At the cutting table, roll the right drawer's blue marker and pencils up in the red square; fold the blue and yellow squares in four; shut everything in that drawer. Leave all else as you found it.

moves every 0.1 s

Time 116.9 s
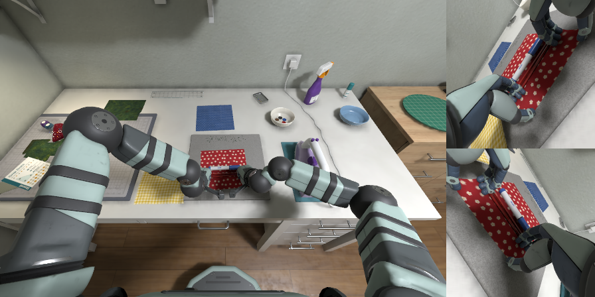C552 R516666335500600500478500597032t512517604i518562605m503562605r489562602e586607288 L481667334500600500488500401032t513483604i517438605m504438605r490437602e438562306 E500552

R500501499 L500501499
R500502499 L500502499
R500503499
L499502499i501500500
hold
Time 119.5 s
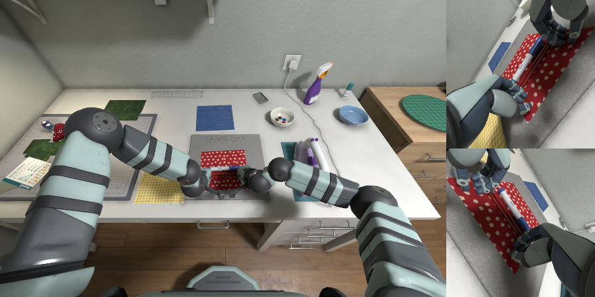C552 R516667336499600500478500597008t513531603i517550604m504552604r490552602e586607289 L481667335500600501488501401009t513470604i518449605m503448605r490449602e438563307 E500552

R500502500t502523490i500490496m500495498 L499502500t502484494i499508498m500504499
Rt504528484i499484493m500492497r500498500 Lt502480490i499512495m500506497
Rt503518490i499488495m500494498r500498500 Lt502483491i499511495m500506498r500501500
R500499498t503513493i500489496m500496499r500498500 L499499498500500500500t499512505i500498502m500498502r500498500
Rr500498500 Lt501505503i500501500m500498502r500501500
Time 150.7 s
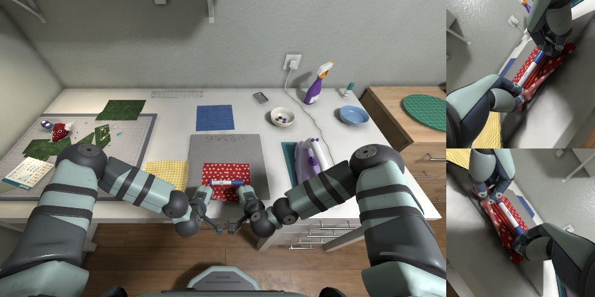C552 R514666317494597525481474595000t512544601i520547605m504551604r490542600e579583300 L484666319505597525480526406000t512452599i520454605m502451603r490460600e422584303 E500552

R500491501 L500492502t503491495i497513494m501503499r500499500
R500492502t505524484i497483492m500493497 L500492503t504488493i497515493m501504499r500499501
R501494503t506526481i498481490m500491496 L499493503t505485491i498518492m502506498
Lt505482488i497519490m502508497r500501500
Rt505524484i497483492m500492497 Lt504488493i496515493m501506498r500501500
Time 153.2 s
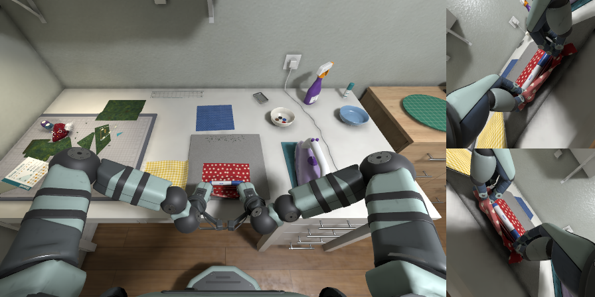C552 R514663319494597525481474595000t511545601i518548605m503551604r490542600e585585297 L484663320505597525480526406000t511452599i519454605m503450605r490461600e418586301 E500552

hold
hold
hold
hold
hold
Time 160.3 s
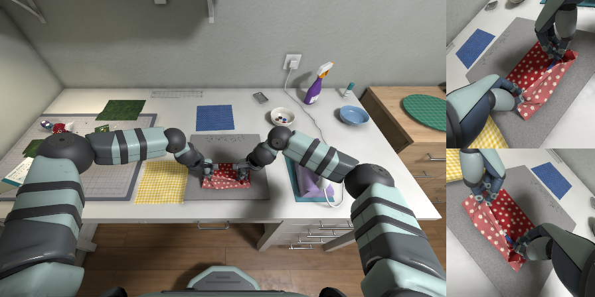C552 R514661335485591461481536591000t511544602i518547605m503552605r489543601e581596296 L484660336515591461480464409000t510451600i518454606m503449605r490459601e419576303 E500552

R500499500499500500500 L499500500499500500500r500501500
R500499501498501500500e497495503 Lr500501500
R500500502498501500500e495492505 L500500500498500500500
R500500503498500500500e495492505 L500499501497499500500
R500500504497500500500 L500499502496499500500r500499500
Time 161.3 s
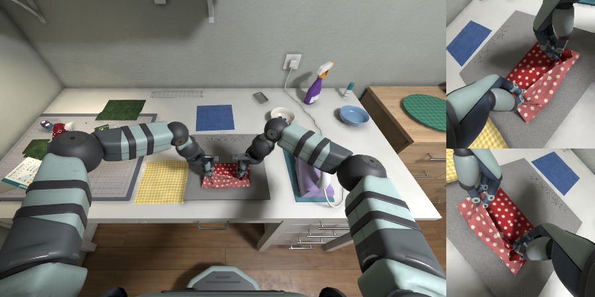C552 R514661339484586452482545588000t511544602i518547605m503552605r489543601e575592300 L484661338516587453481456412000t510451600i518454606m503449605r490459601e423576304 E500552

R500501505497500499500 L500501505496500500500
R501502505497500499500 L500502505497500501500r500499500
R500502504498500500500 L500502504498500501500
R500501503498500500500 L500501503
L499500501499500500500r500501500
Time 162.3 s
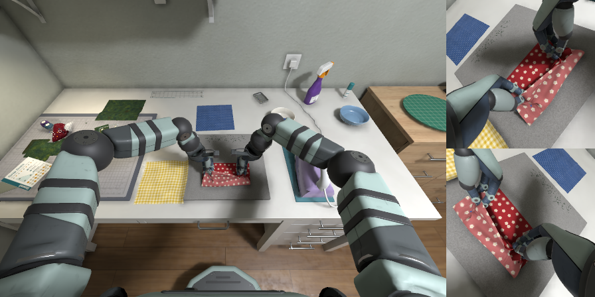C552 R514662342485584447482550585000t511544602i518547605m503552605r489543601e570591302 L484662341515583447481450416000t510452600i518454606m503449605r490460601e428577305 E500552

L500500499r500501500
R501500498 Lr500501500
hold
hold
Lr500499500
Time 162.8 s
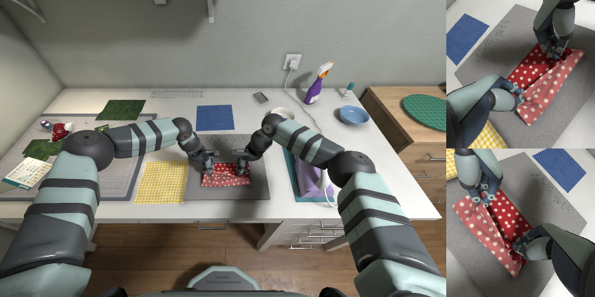C552 R514662342485584447482550585000t511544602i518547605m503552605r489543601e571591302 L484662341515583447481450416000t510452600i518454606m503449605r490460601e428577305 E500552

hold
hold
Lr500501500
Lr500501500
hold
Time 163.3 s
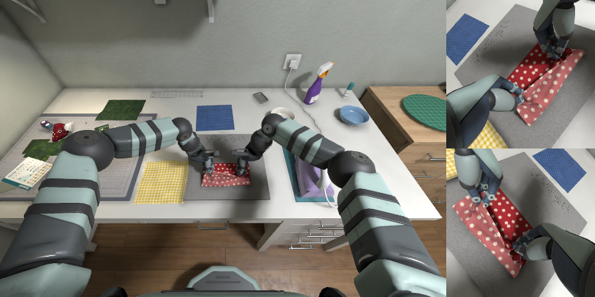C552 R514662342485584447482550585000t511544602i518547605m503552605r489543601e571591302 L484662341515583447481450416000t510452600i518454606m503449605r490460601e428577305 E500552

hold
Lr500499500
hold
hold
hold
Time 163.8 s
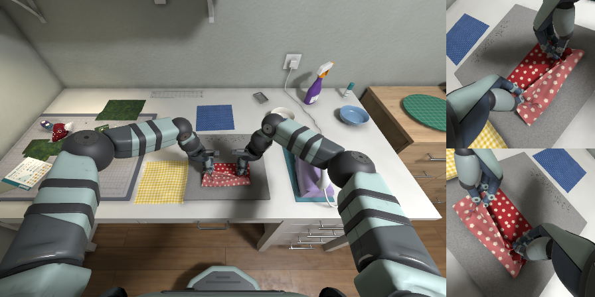C552 R514662342485584447482550585000t511544602i518547605m503552605r489543601e571591302 L484662341515583447481450416000t510452600i518454606m503449605r490459601e428577305 E500552

Lr500501500
hold
Rt503508496i499493497m501496498r500501500 Lt504498499i499510496m501504498r500499500
Rt503496500i500500499m501500499r500506501 Lt503509503i499502499m501500499r500492501
Rt502483502i500507500m501504500r500509501 Lt502522505i499493500m501496500r500487501
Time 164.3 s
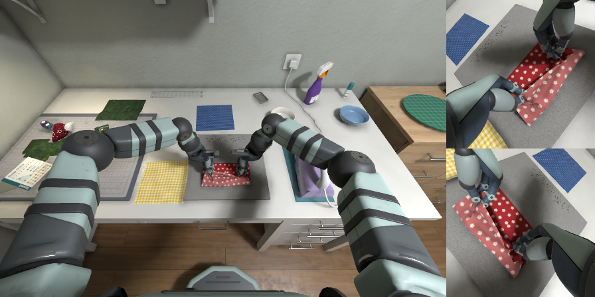C552 R514662342485584447482550585000t511543602i517547605m503552605r489545601e571591302 L484662341515583447481450416000t510452599i519454606m503448605r490458601e428577305 E500552

Rt502479503i500510501m500505501r500509501 Lt502525505i499489500m501495500r500485501
Rt501481503i500510501m500505501r500509500 Lt503530506i499486500m500496500
Rt500490501r500506500 Lt503520502
Ri500502500m500501500 Lt501506501i500497500m500499500
Lt500499500i500501500
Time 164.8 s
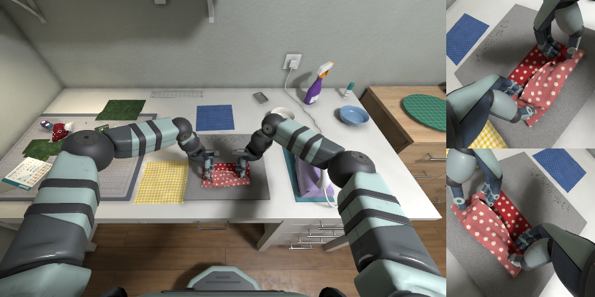C552 R514662342485584447482550585022t513523604i518557605m504557605r489557602e571591302 L484662341515583447481450416026t513481605i517442605m503443605r490443603e428577305 E500552

R500499499 L500499499
R500499501 L500499501
R500499502 L500499502
R500499502 L500500502
R500499503 L500500502
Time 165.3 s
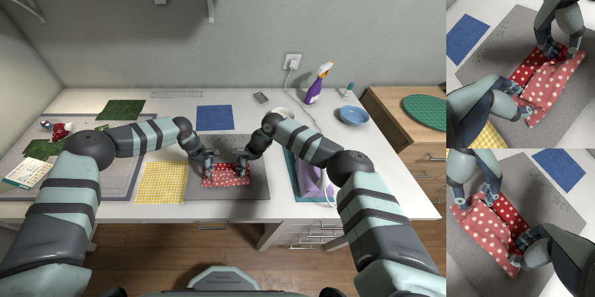C552 R514662343485583447482550585022t513522604i518557605m504557605r489557602e570590302 L484662343515584447481450416022t513478605i518443605m504443605r490443603e429577305 E500552

R500500504 L500500503
R500500504 L500499505
R500499505 L500500506
R500499507 L500499507
R500498507 L500498507
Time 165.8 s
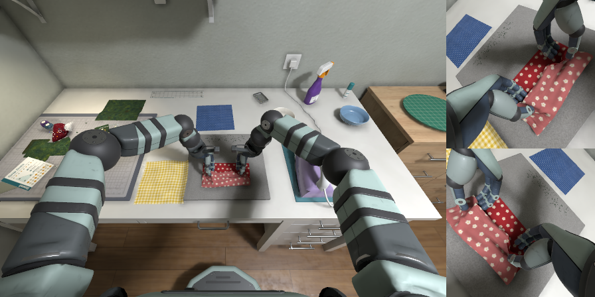C552 R514662346485583447482550585022t513522604i518557605m504557605r489557602e566589303 L484662346515583447481450416022t513478605i518443605m504443605r490443603e432577306 E500552

R500496507 L499495508
R500493506 L500493506
R499489504 L500490505
R500486503 L500486503
R500482502 L499482502
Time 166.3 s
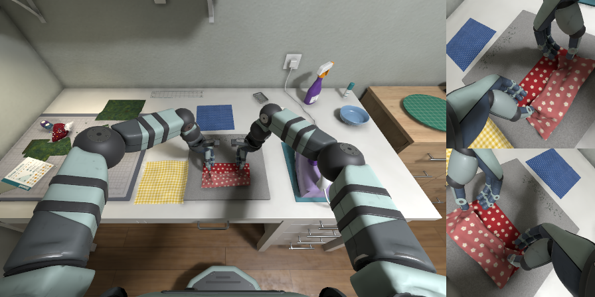C553 R514658350485584447482550585022t513522604i518557605m504557605r489557602e563586304 L484658350515583447481450416022t513478605i518443605m504443605r490443603e434575306 E500552

R500479500 L500480500e501493500
R500483498 L500483498
R500491498
L500497499
L500499499
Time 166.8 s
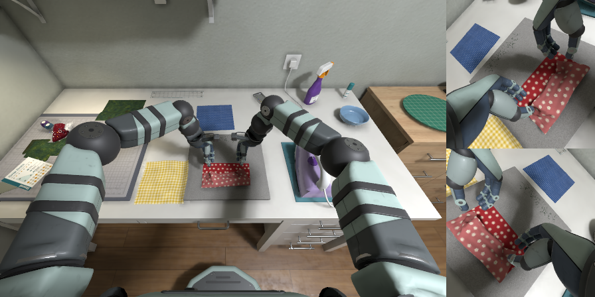C552 R514652351485584447482550585022t513522604i518557605m504557605r489557602e564583305 L484652350515583447481450416022t513478605i518443605m504443605r490443603e433572306 E500552

hold
R501500497501500500500t500499500r500501500 L500500497501499500500i500499500r500499500
R501500495503501500500e508498499 L500499496502499500500
R501500494504501500500t500498500i500502500m500502500r500502500e511496499 L500499494504498501500t500502500i500498500m500498500r500498500
R501499493505502500500t500498500e513501497 L500499493505497501500
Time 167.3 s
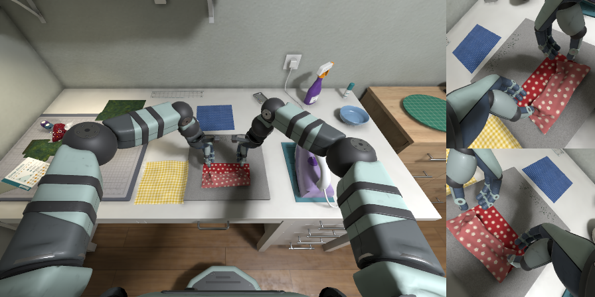C552 R515653350485585450483548586023t513522604i518557605m504557605r489558602e568582304 L484652349515585450483452414023t513478605i518442605m504443605r490442603e431572306 E500552

R501500491506502500500t500497500i500503500m500503500r500503500 L500500491506496501500t500503500i500498500m500497500r500498500
R502501490507502499500 L501501491506496500500i500498500
R502501491507502499500t500497500i500503500m500503500r500503500 L501502490507496500500t500502500i500498500m500498500r500498500
R501501491507503500500t500497500 L501501491507495501500t500502500i500497500m500498500r500497500
R501502491508503500500t500497500i500503500m500503500r500502500 L500501491507495501500t500502500m500498500
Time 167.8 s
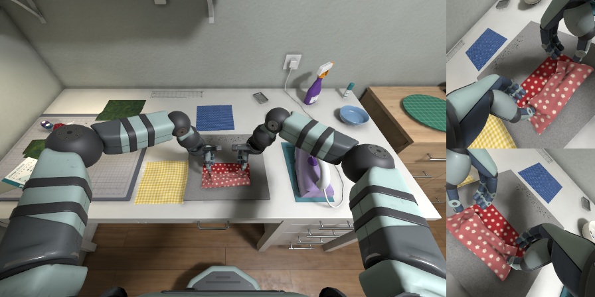C552 R515653346484590460487538592030t513518604i518561605m503561605r489562602e577584301 L485653346518590460489462408029t513481605i518440605m503440606r490439603e424572304 E500552

R501502491508502500500t500497500r500502500 L500502491507496501500t500503500i500497500m500497500r500497500
R501503491507502500500t500497500i500502500m500503500r500503500 L500503490507496501500
R501503491507503500500t500497500i500503500m500503500r500503500 L501503491507496501500t500504500i500497500m500497500r500497500
R501503491507503499500t500497500r500503500 L501503491507496500500t500502500i500498500r500499500
R501503492508502499500t500497500i500503500m500503500r500503500 L500503491507495500500t500504500i500497500m500497500r500497500
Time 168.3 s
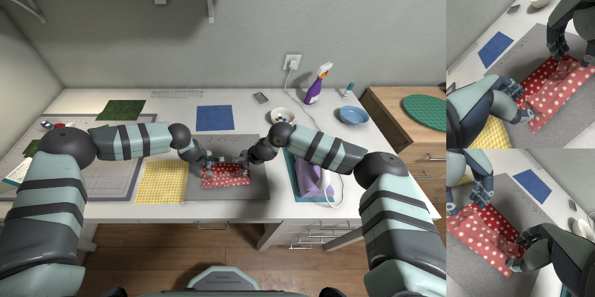C552 R516655342482595475492524597039t512514604i518565605m503565606r489565602e583587298 L485655342519595475498475403037t512486605i518435605m503435606r490435603e421573303 E500552

R500503492508502500500 L499503491507495501500t500502500m500498500
R500503492508502500500t500497500i500503500m500503500r500503500 L500503492507496501500t500504500i500497500m500497500r500496500
R500503492507502500500 L501503492508497501500t500502500r500498500e501508499
R500503491507501500500t500497500i500503500m500502500r500502500 L500504491508498501500t500503500i500497500m500497500r500497500
R500504491508500500500m500502500r500502500 L499504491508499500500
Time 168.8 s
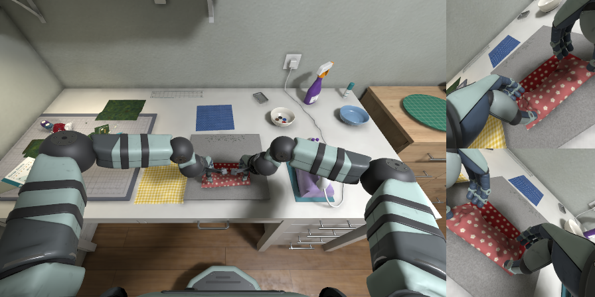C552 R516657339481598489495510599046t512510604i518569605m503569606r489569602e587589295 L485657339519598490505489401045t512489605i518432605m503432606r490432603e420575303 E500552

R500504492508500500500t500498500i500502500r500502500 L500504491508500500500t500503500i500498500m500498500r500498500
R500506492508500501500t501498500i500502500m500502500r500502500 L500506491508500500500i500498500m500498500r500498500
R499507493508499501500r500502500 L500507492509500501500t500502500i500498500m500498500
R500509495506500500500e506512492 L500509494507500501500r500498500
R500511498504500500500t500499500 L500511497504500500500i500499500
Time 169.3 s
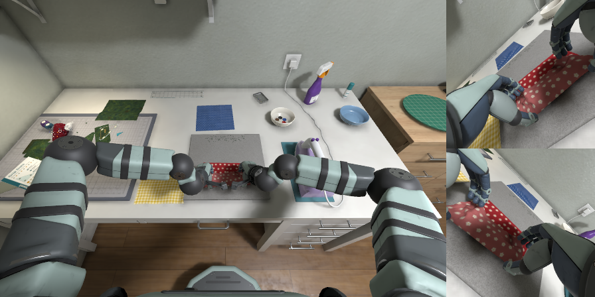C552 R516661336481598503495496600050t513508604i518571605m503571606r489572602e591594291 L485660335518598505505504400050t512492605i518429605m503429606r490429603e420579303 E500552

R500512499 L499512499
R500512499 L499512499501500500500
R500508499 L500509499
R500503499
R500500499
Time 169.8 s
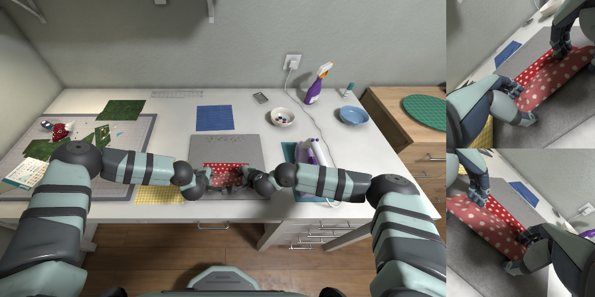C552 R516666336481598504495495600051t513507604i518571605m503571606r489572602e591597290 L485666335518598507505506400051t512492605i518429605m503429606r490428603e420582303 E500552

hold
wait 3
R499499499
hold
hold
hold
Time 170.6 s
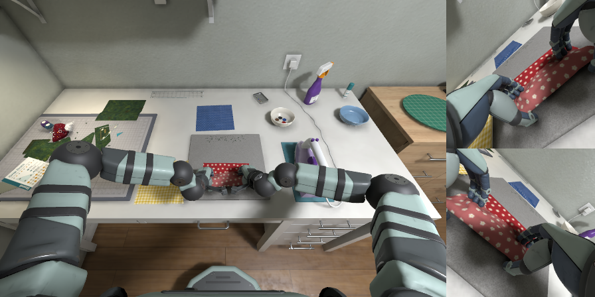C552 R516666336480598504495495600051t513507604i518571605m503571606r489572602e591597290 L485666335518598506505506400051t512492605i518429605m503429606r490428603e420582303 E500552

R499501499 L500501499
R499502499t500502500i500498500m500498500r500498500 L500502499i500502500m500502500r500501500
R500501500t500506500i500495500m500495500r500495500 L500502499t500496500i500505500m500505500r500504500
Ri500495500m500495500 L500500500i500505500m500505500
R500500500i500495500m500495500r500495500 Li500505500m500505500r500505500
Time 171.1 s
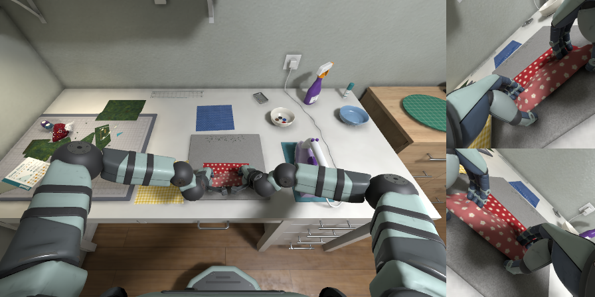C552 R516667336481598504495495600046t513510604i518568605m503568606r489569602e591597290 L485667336518598506505506400047t512491605i518432605m503432606r490430603e420582303 E500552

R499500500t500504500i500495500m500494500r500495500 L500499500t500496500i500505500m500506500r500505500
R499500500t500504500i500495500m500494500r500495500 L500500500t500496500i500505500m500506500r500505500
R500500500i500495500m500494500r500495500 L500500501t500496500i500505500m500506500r500506500
R500500500t500504500i500495500m500494500r500495500 Lt500496500i500505500m500506500r500506499
R500500500t500504500i500495500m500494500r500495500 L500499500t500495500i500505500m500506500r500506499
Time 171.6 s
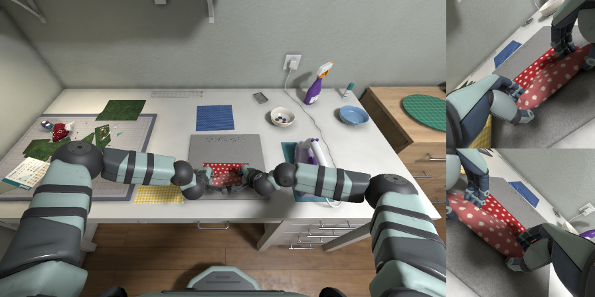C552 R516667337480598504495495600032t513516604i518560605m503560606r489561602e591597290 L485667336518598506505506400033t512485605i518440605m503440606r490439602e421582303 E500552

Rt500504500i500495500m500494500r500495500 Lt500495500i500505500m500506500r500506500
Rt500505500i500494500m500494500r500495500 Lt500494500i500505500m500506500
Rt500502500i500494500m500494500r500495500 Lt500493500i500506500m500507500r500505500
Rt500501500i500493500m500493500r500495500 Lt500492499i500507499m500502499r500505500
Ri500498499m500493499r500495500 Lt500497499i500508499r500505500
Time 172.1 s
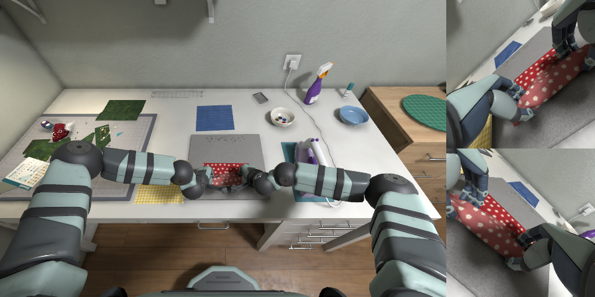C552 R516666337480598505495494600028t513515605i518557606m503555607r489554602e591597290 L485666337518598507505506400027t512484606i518443606m503445607r490446602e421582303 E500552

Rt500507499i500495498m500497498r500494500 Lt501491498i500505499m500505498r500507500
Rt500514497i500493498m500497498r500494500 Lt501488497i499505498m500506498
Rt501519495i499490497m500497498 Lt501484496i499506498m500506498
Rt501516496i499491498m500496499 Lt501486496m500504499
Rt501513496m500496499 Lt500494499i500502500m500502500r500502499
